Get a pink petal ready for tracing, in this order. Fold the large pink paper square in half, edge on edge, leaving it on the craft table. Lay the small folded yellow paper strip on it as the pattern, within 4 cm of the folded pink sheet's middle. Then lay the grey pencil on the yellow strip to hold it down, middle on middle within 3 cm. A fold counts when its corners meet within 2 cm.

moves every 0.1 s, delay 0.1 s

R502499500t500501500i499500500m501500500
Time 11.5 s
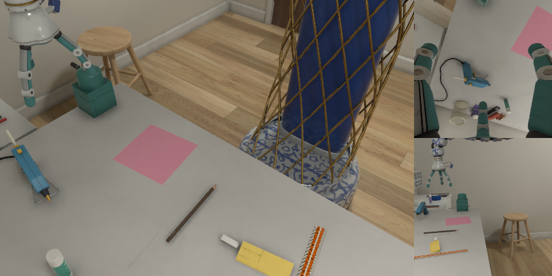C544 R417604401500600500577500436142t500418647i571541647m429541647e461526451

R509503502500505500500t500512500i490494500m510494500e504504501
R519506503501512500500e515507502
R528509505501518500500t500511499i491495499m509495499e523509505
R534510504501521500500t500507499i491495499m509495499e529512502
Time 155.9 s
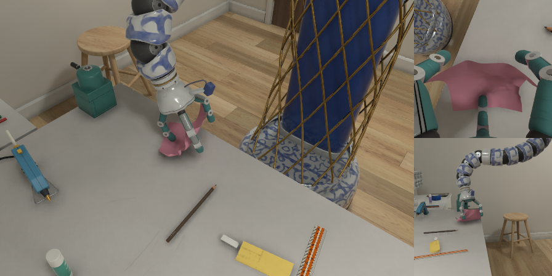C544 R492647403537592489433519428109t500438647i554531646m446530647e511565455

Rm494503499
hold
hold
R500501502499501496500
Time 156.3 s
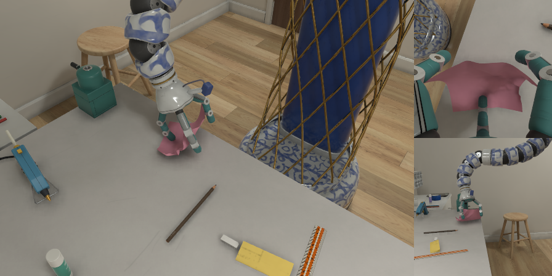C544 R491646403538592488431519431109t500438647i554531646m446531647e511566456

R498499502498500492500
R497498503497500490500
R496498503497500489500
R497498503497500488500
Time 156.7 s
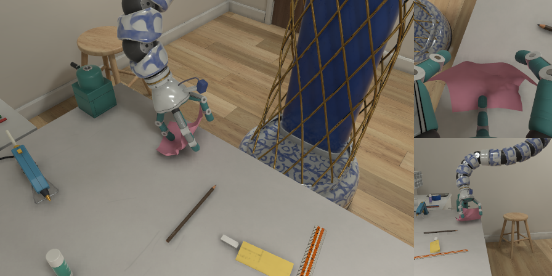C544 R490645403545588485432523430109t500438647i554531646m446530646e504565458

R496498503497500488500
R496498503496500488500m494504500e453495517
R496498503496500488500
R497498503496500488500m494505500
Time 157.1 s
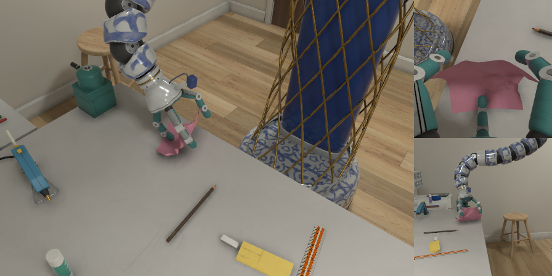C544 R489644403555582482435528429108t500438647i554531646m446530647e491564462

R497498504497500488500
R498499504
R499500504498501494500m494506499
hold
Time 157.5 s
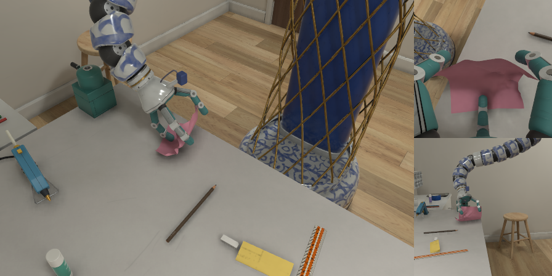C544 R488643404562576481438532428108t500438647i554531646m447531647e480562465

hold
Rm491504499
hold
R501502501t500512500i489494500m507494500
R500504502m509494500
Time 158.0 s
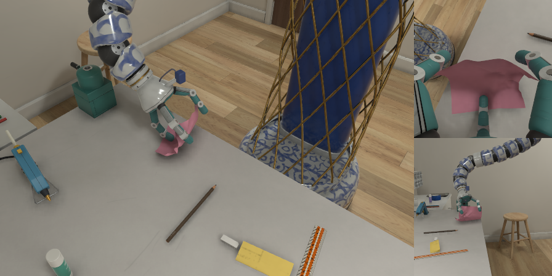C544 R488643404563575480438532428108t500438647i554531646m447532647e479562467

R499505502t500511500i489494500m509493500
R497503502t500505500i491495500m510494500
R498502501t500503500i496497500m504497500
R499502501t500503500i496497500m504498500
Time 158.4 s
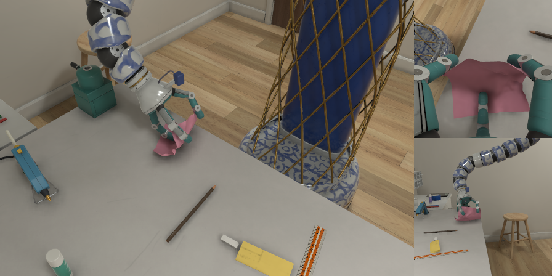C544 R487644404563575479438533428084t500450647i542525646m456525647e477562467

R499502501t500504500m503498500
R498502502t500505500
R497502502t500501500i498499500
R497502502t500501500i497499500m502499500
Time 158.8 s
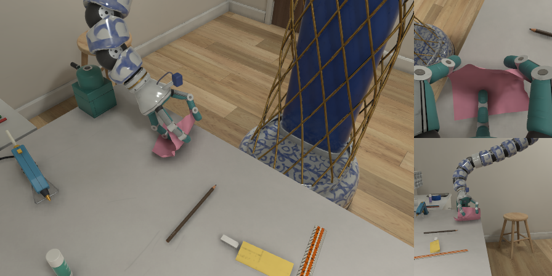C544 R486645405564574480438533428075t500454647i539522646m461523647e474562468

R497501501
R497501501t500501500m502499500
R498501501i498499500
Rt500502500
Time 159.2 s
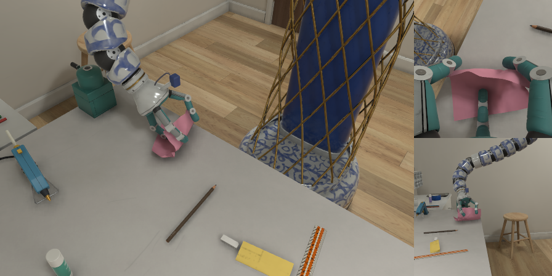C544 R485646405564574479438533429071t500455647i537521646m463521647e472561468

hold
Ri499499500m501500500
Rt500501500i499499500
Rt500501500
Ri499499500
Rt500501500i499499500m501499500
R502499500
R503499500t500501500i499500500
Ri499500500
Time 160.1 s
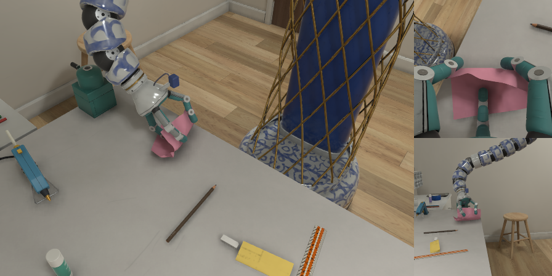C544 R484646405564574479438533428065t500458647i534519647m465520647e472561468

Rt500501500
Ri499499500
Rt500501500
Ri499499500m501499500
hold
Rt500499500i501501500m499500500
Rt500497500i504503500m496502500
Rt500495500i507504500m494504500
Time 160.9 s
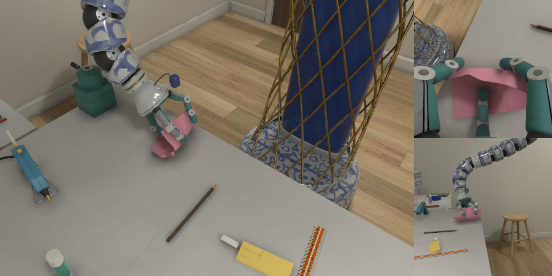C544 R485646405564574479438533428063t500459647i533519647m466519647e472561468

hold
Rm495503500
Rm495503500
Rm495503500
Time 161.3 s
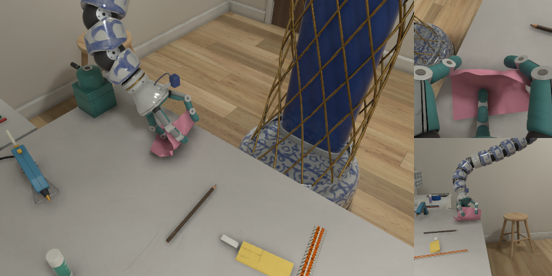C544 R485646405563575479438533428073t500454647i540523647m463521646e472561468

Rm494504500
hold
Rm493504501
Rm493504501
Rm493505501
Rm492505501
hold
R501500501500498499500
R501501502500496499500m491506501
R501501502500494498500
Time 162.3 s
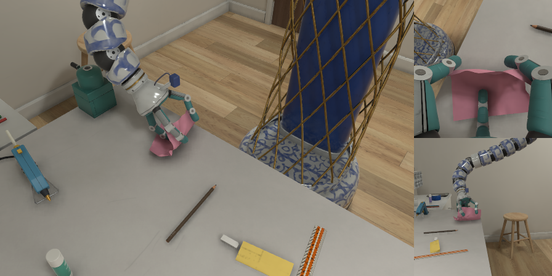C544 R485646405564574480439533428074t500454647i540523647m462522646e472561468

R501501503500493498500m491506501
R501501502500492498500m490506501
R501501502499492498500m489506501
R501501501499493498500m489506501
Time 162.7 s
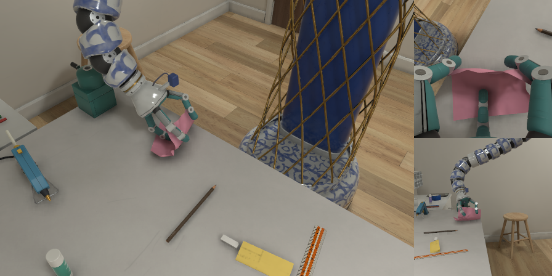C544 R484646406566573486446534423074t500454647i540523647m463522646e467558465

Rm488507501
hold
Rm487508501
hold
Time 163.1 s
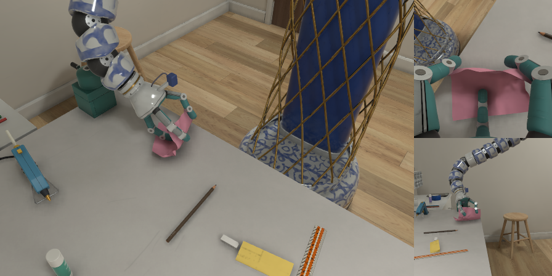C544 R484646406568573488450534420074t500454647i540523647m462521646e464557461

R502501501m487509501
Rt500506500i495497500m499502502
R500503502t500512500i490494500m509496501
R498505502500500499500t500512500i490494500m510495500
R496506502t500513500i489494500m511494500
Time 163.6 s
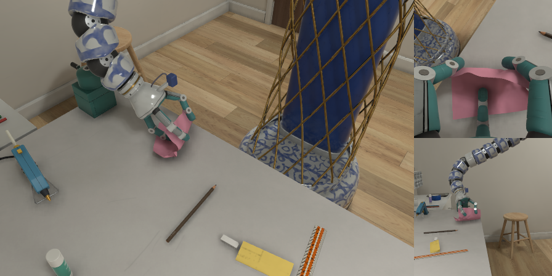C544 R484647406568573488450534420061t500462647i534519647m467519647e464557461

R495505502t500502499i498499499m503499499
R495504502t500502499i498499499m502499499
R495504501t500502500i498499500m502499500
Rt500503500
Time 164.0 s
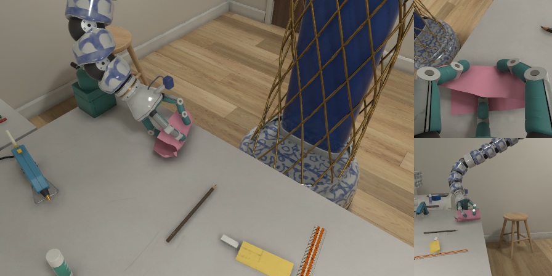C544 R482648407568572488450535420046t500468646i529516646m476514645e463557460

Rm499501501
Rt500501500i498499500m497502501
Rt500501500m498502501
R501500501i498499500
Rt500501500
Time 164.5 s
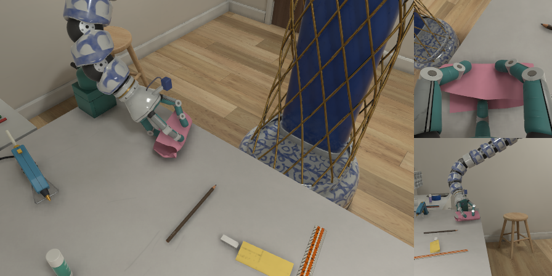C544 R481649406568572488450534421039t500471646i526515647m479511645e462557458

R502500501t500501500
Rt500501500
R502499502t500499500m496504501
Rt500498500i501501500m495504501
Rt500497500i502501500m494505501
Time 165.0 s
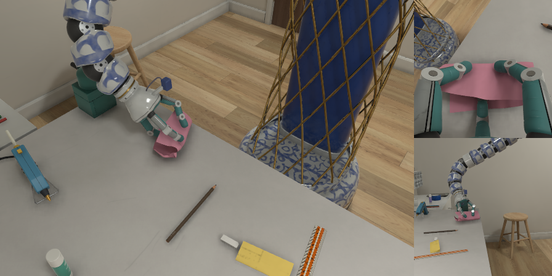C544 R481649406568572488450534420038t500472646i525514647m479511645e462557458

R502499501m493505501
Ri501501500m492505502
Rm491506502
Rm491506502
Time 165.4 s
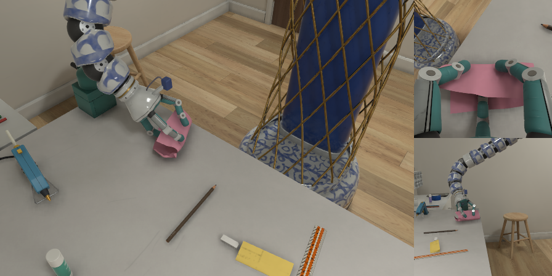C544 R481649407568572489450534420042t500469646i527515647m478512645e462557459

Rt500497500i503502500m487508502
R503499501t500485500i513508500m475516501
R504499501500500501500t500474500i523514500m460524498
R506499501500500502500t500465500i531518500m446532492
R506500502501500503500t500470500i529517499m438537486
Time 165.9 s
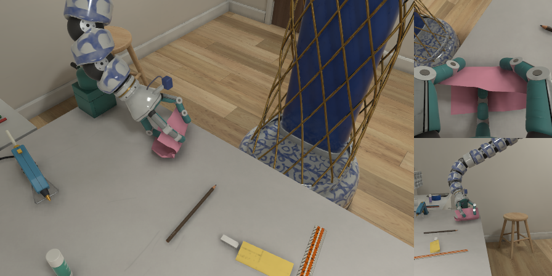C544 R482648406568573489450534420063t500456647i537521647m472516645e462556459

R507501502501500503500i519511499m435539481
R506503502501500504500t500489499m436538478e505498505
R506505502501500504500m438538476e505497505
R507506501501501503500e505498504
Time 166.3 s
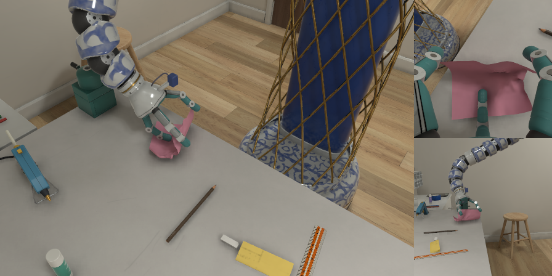C544 R483646406564576489449532420114t500426647i565537647m460523647e463553460

R507506500501501503500t500499500e503496502
R507506500501500503500t500501500e503496500
R506507499501500504500
R507507499501500503500
